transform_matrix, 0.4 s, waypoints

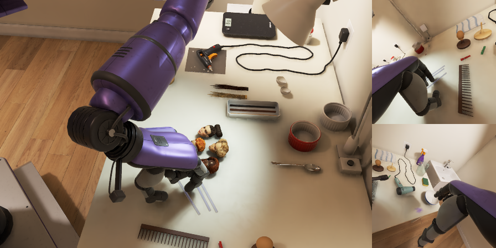R 657 86 1011, 0 0 -100, 100 0 0, 168, tips 26 -18 216, 37 182 218, 7 183 219, -22 184 213, -49 181 180. L 591 494 778, 0 0 -100, -26 -97 0, 24, tips 29 -51 196, 27 -125 207, 11 -76 130, -18 -70 115, -38 -68 104. Camera 1019 186 1614, -53 43 -73, 63 78 0
right matrix: 0.000 1.000 0.000 0.657 1.000 0.000 0.000 0.086 0.000 0.000 -1.000 1.011; gripper: 0.168; thumb: 0.026 -0.018 0.216; index: 0.037 0.182 0.218; middle: 0.007 0.183 0.219; ring: -0.022 0.184 0.213; little: -0.049 0.181 0.180
left matrix: 0.966 -0.258 0.001 0.591 -0.258 -0.966 0.005 0.494 0.000 -0.005 -1.000 0.778; gripper: 0.024; thumb: 0.029 -0.051 0.196; index: 0.027 -0.125 0.207; middle: 0.011 -0.076 0.130; ring: -0.018 -0.070 0.115; little: -0.038 -0.068 0.104

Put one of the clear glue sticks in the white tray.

right matrix: 0.000 1.000 0.001 0.657 1.000 0.000 0.000 0.086 0.000 0.001 -1.000 1.011
left matrix: 0.986 -0.169 -0.003 0.606 -0.169 -0.986 -0.001 0.507 -0.003 0.001 -1.000 0.778; gripper: 0.026; thumb: 0.028 -0.045 0.201; index: 0.028 -0.120 0.205; middle: 0.011 -0.076 0.127; ring: -0.018 -0.070 0.112; little: -0.037 -0.069 0.101
